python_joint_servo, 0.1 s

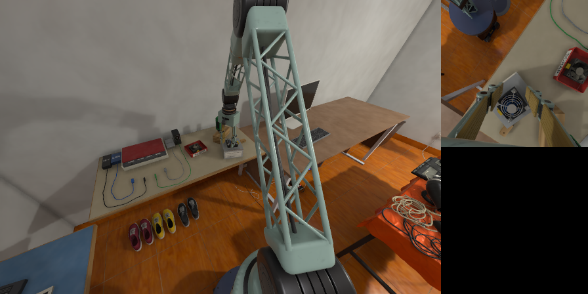R joints 19 43 99 0 37 -137, 784 -263 142, 0 0 -100, 88 47 0, 68. Torso joints 156. Camera 56 171 796, 68 -35 -64, -46 -89 0
arm.servo_j([0.336, 0.754, 1.735, -0.001, 0.653, -2.394])
arm.gripper.move(0.068)
torso.move(0.156)

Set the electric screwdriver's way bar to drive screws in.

arm.gripper.move(0.073)
